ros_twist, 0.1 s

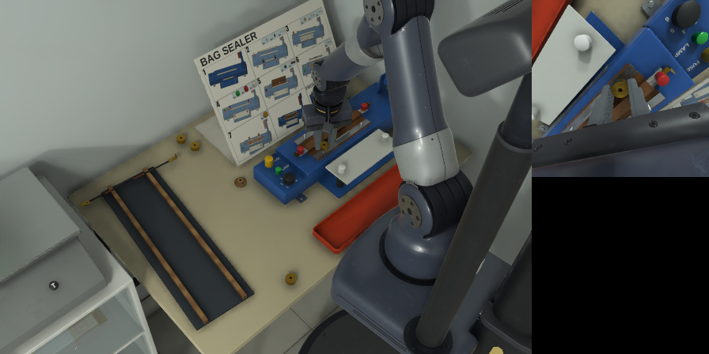R 421 -138 96, 0 0 -100, 58 82 0, 23. Base. Camera -176 714 1185, 44 -47 -76, -73 -68 0

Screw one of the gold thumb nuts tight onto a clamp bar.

twist: {linear: {x: 0.002, y: 0.001, z: -0.029}, angular: {x: 0.00, y: 0.00, z: 0.00}}
gripper: {position: 0.000}
cmd_vel: {linear: {x: 0.000, y: 0.000}, angular: {z: 0.00}}
